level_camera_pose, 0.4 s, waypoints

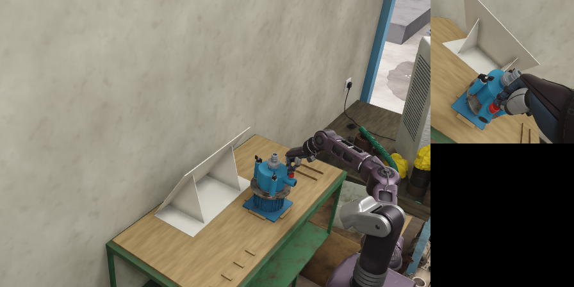R 330 1015 1400, -1 100 1, -80 -1 60, 0, tips 12 41 103, 20 40 105, 3 39 103, -8 33 50, -18 33 45. Base. Camera 1238, 2 54 84, 100 -5 0
R583754600499600501420499560000t500500500i500500500m500500500r500500500l500500500 B500500500

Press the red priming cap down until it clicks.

R583756600500600500420500560000t503515492i497491496m502494496r500501498l500501499
